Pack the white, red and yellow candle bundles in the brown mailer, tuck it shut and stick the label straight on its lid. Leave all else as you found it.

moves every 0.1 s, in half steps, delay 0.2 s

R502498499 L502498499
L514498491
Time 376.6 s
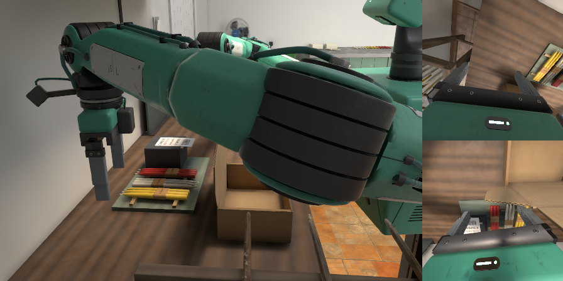C520 R504573484500600500505500400110e537533570 L460565384500600500495500600110e525522317

L531498481
L551498468
L568498456
L578498449
L579498451e556504439
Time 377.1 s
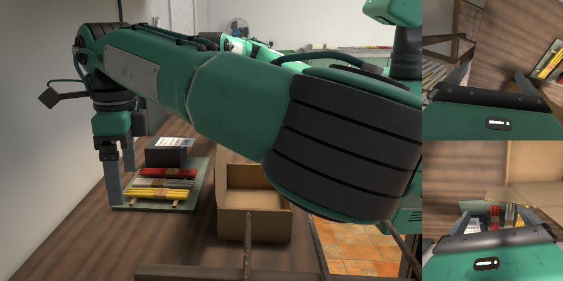C520 R504573484500600500505500400110e537533570 L472565376499600500495500600110e531523308

L567498458
L551498468
L531498481
hold
L504500500
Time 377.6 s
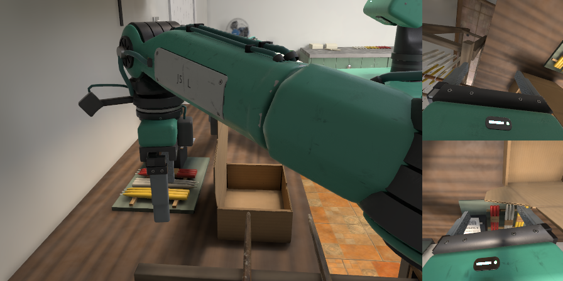C520 R504573484500600500505500400110e537533570 L486565367500600500495500600110e543524295

hold
L502498499
hold
hold
L504496498
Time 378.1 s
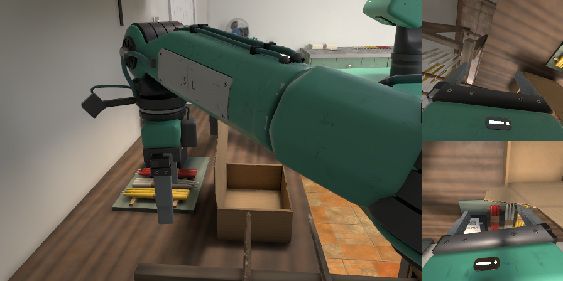C520 R504573484500600500505500400110e537533570 L486565367500600500495500600110e543524295

hold
hold
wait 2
R502492499e497494499 L503492501e497492503
R502482499e497482499 L503480501e497480503
R503470501e497472499 L502468499e496470502
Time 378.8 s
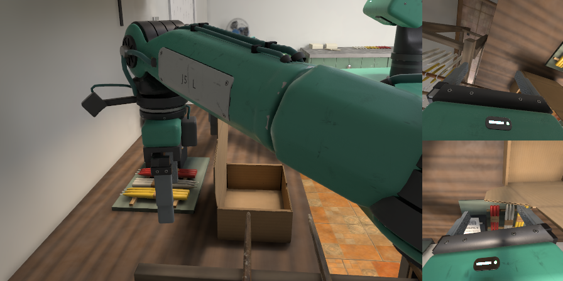C520 R504573484500600500505500400110e537533570 L486565367500600500495500600110e544524295

R503460501e497462499 L502460499e496462502
R502452499e499456498 L502452499e496456502
R502444499e498454496 L503446501e497454503
R503446501e498456496 L503446501e497456503
R503454501e497460499 L502454499e497460503
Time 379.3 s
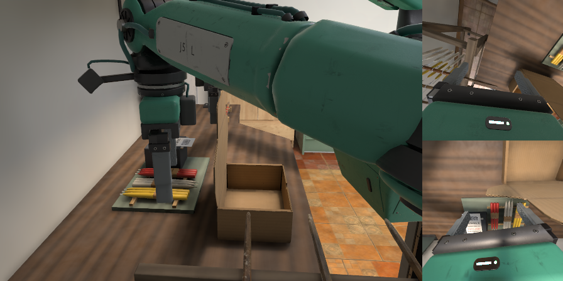C520 R504561484500600500505500400110e537522570 L486552367500600500495500600110e544513295

R502462499e497462499 L502462499e496462502
R502462499e497460499 L502462499e496462502
R503458501e497460499 L503458501e496460502
R503456501e497458499 L503456501e496458502
R502454499e497456499 L503454501e497456503
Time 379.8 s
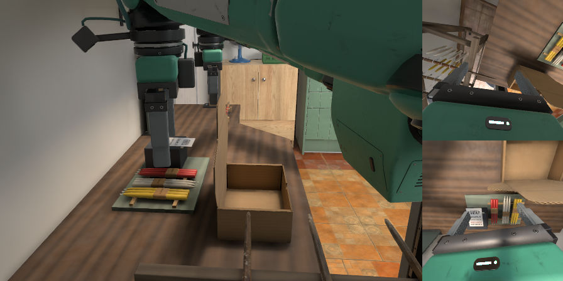C520 R504549484500600500505500400110e537510570 L486541367500600500495500600110e544501295

R502454499e497458497 L502454499e499458503
R502460499e497462499 L502460499e498462501
R503460501e497462499 L502460499e496462502
R503458501e497460499 L502458499e496460502
R503456501e497458499 L503456501e496458502
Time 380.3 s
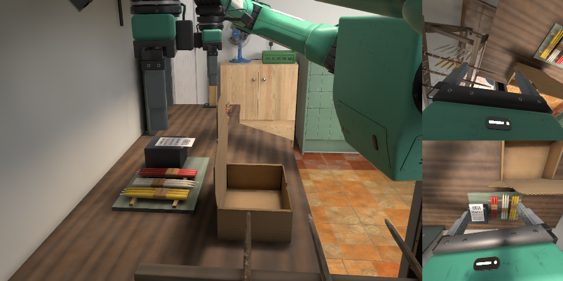C520 R504539484500600500505500400110e537499570 L486530367500600500495500600110e544490295

R502456499e497456499 L503456501e496456502
R504458498e497458499 L503458501e498458501
R504466498e497462499 L502466499e498462501
R503478501e497474499 L502478499e498474501
R503490501e497490497 L502488499
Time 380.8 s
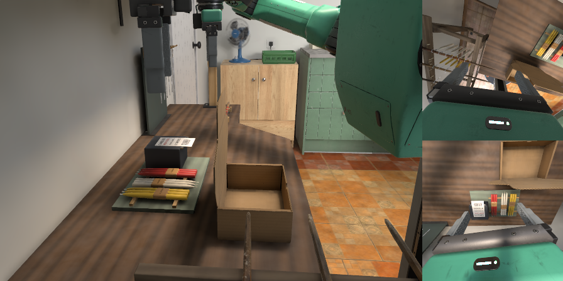C520 R504527484500600500505500400110e537487570 L486519367500600500495500600110e544478295

Re497500499
R500496500
L504498500
hold
hold
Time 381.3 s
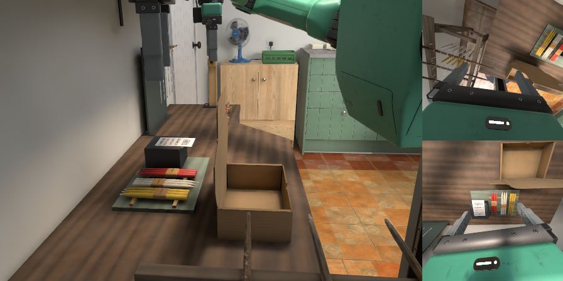C520 R504526484500600500505500400110e537486570 L486517367500600500495500600110e544476295

B495497500
B484489500
B472481500
B462474501
B456470501
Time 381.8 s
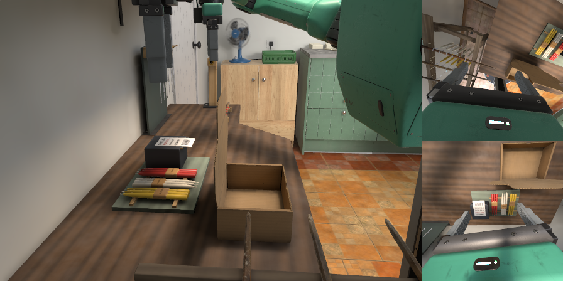C520 R507526486500600501505501400110e543486575 L489518369501600501495499600110e550476299

B454469500
B455470500
B461474501
B470480501
L498500496 B482488500
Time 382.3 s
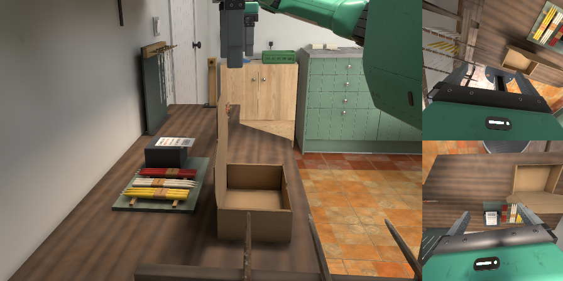C520 R533525506499600500505500400110e566486591 L516517389500600500495500600110e573476317

hold
hold
hold
hold
hold
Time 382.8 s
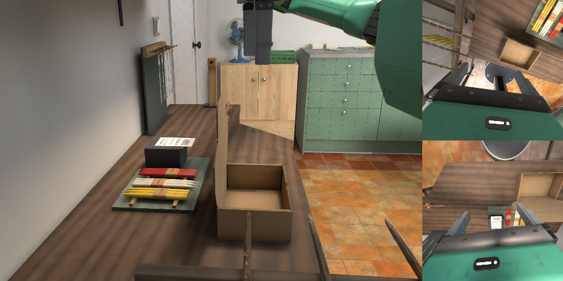C520 R536526508500600500505500400110e570486594 L519518392500600500495500600110e578476320

hold
hold
R499500498
hold
hold
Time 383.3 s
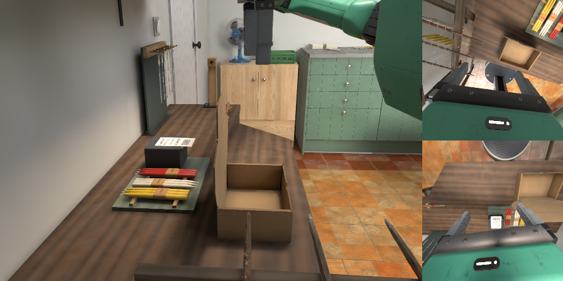C520 R537526509500600500505500400110e570486595 L520517392500600500495500600110e578476320

R483516488500502500500
R460536476500502500492
R440552466500504500500
R429560460500506500488
R425564457e446516450
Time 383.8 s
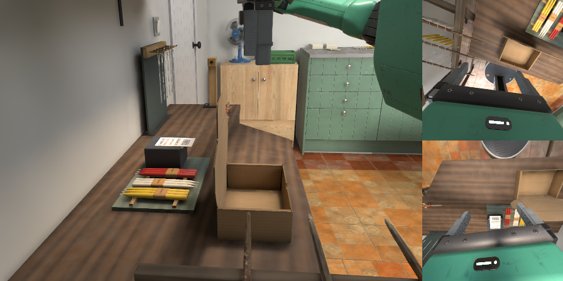C520 R531531505500600500504500400102e564488590 L520517392500600500495500600110e578476320

R427564456499504503490
R428564458499506503500
R428564458501504502490
R425562457501504502500
R423560458499504503489
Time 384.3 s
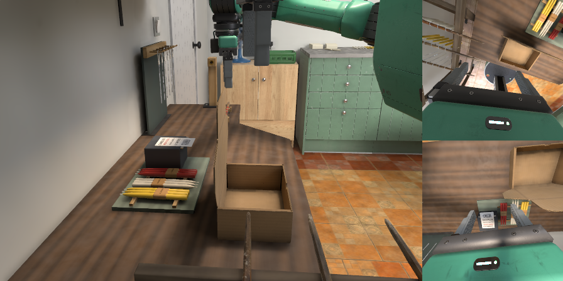C520 R510549493501600500499500400073e550495575 L520517392500600500495500600110e578476320

R422560459499504503500
R422560459498506501500
R421558457500506500500e462530423
R423558456501504502500
R424556454499504503500
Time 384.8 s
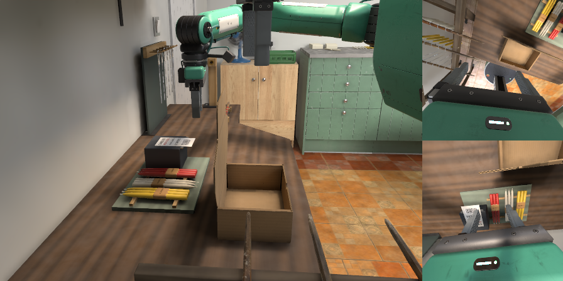C520 R488566481501600500494500400061e538503557 L520517392500600500495500600110e578477320

R426554455499506503500
R437548463
R454536471499504503500
R475518483
hold
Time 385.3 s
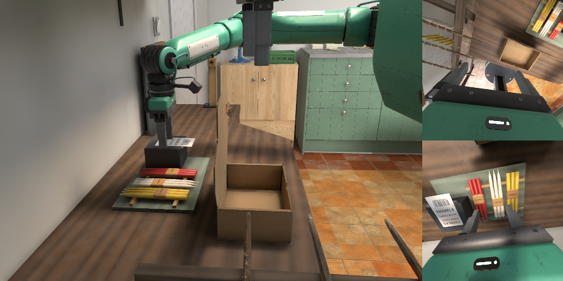C520 R468582468501600500489500401061e532513536 L520517392500600500495500600110e578477320

hold
hold
R501498502
hold
R503510501500500500490
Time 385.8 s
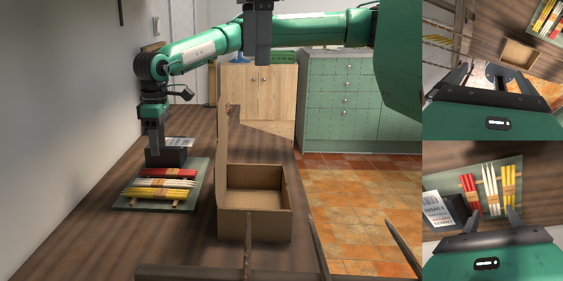C520 R467582468500600500489500401061e532513535 L520517392500600500495500600110e578477320

R503530503
R503554503
R503574503
R503578503
R503572503
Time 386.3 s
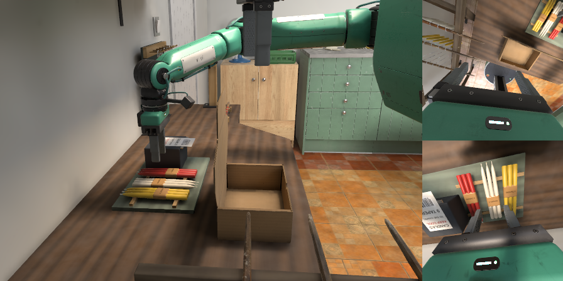C520 R467594468500600500489500401051e532520533 L520517392500600500495500600110e578477320

R503558503
R503542503
R501526502
hold
hold
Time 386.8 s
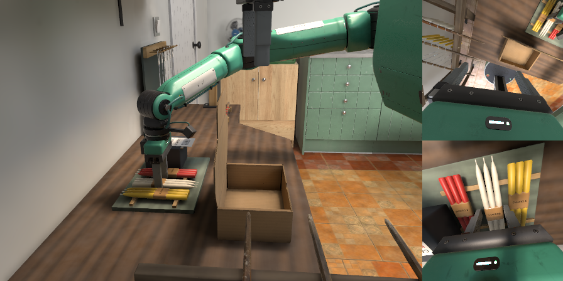C520 R467609468500600500489500401051e532528530 L520517392500600500495500600110e578477320

R503496503500500500488
hold
hold
hold
R503498501500500500496
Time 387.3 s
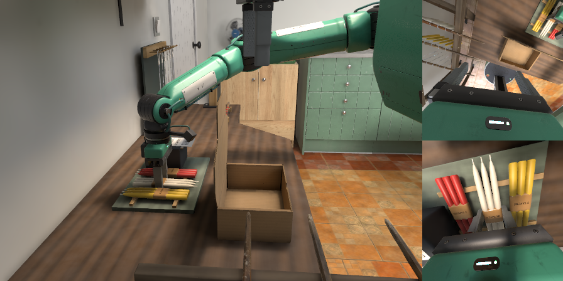C520 R467609468500600500489500401042e533528530 L520517392500600500495500600110e578477320

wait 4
R503496503
hold
R503496503
hold
hold
R503476501 L498508501501512502500
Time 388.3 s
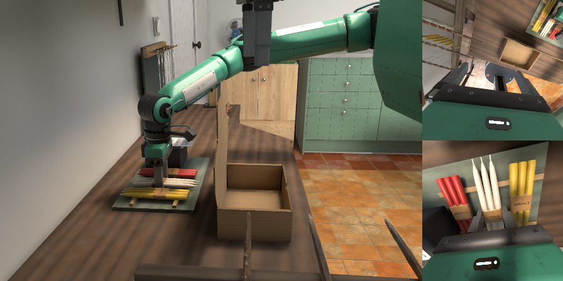C520 R467609468500600500489500401042e533528531 L520517392500600500495500600110e578477320

R503454503501502502500 L493518499501524502496
R509444516500508500500 L491522495503530501500
R519442531500514500500 L489524496503534503500
R530436550500520500500 L488526499504536505496
R538428564500524500500 L489526501502536504500
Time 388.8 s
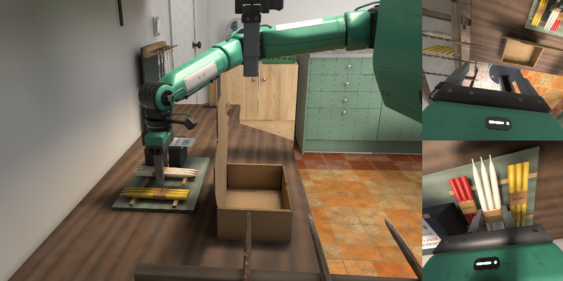C520 R470596473499600501481500402042e533521537 L517523390498600503520498598102e577481319

R543430575499528498500 L490526498502536504496
R547440582499528498500 L489526496503536503500e497516497
R549456587499528498500 L489526494503536503496
R553470590500528500500e545474587 L489526496503536503500
R561484589500528500500 L490526498502534504496
